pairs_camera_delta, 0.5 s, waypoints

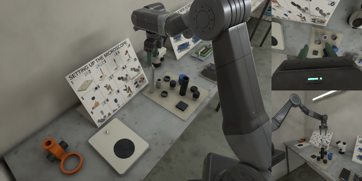R 83 -158 901, 3 70 72, 44 -65 62, 60. Base. Camera 1564, -3 -70 -72

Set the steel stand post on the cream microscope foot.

position x=+4 y=+66 z=+65 rotation rx=-0.1 ry=+0.0 rz=+0.0 | base forward=+0 left=+0 turn_left=+0.0
